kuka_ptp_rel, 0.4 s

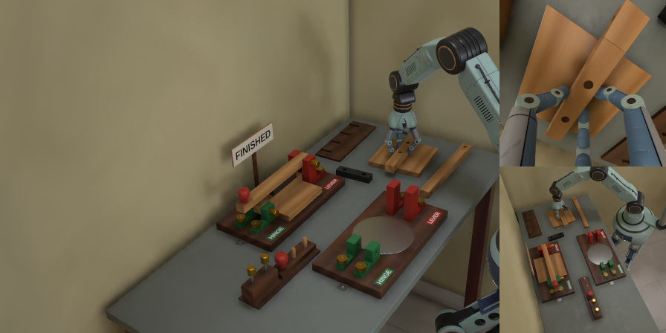R joints 62 33 93 13 49 -41, 234 -474 44, 1 0 -100, 87 -49 0, 37, tips 0 -32 147, 24 14 147, -17 12 148. Torso joints 181. Base. Camera 517 1391 1150, 11 -85 -52, -99 -7 -9

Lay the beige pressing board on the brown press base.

PTP_REL {A1 0.22, A2 -1.16, A3 -0.23, A4 -0.24, A5 1.35, A6 0.17}
GRIP(5.3)
SET_thumb({thumb_x 0.0, thumb_y 22.2, thumb_z -10.5})
SET_index({index_x -21.5, index_y -13.7, index_z -12.2})
SET_middle({middle_x 19.1, middle_y -12.9, middle_z -14.8})
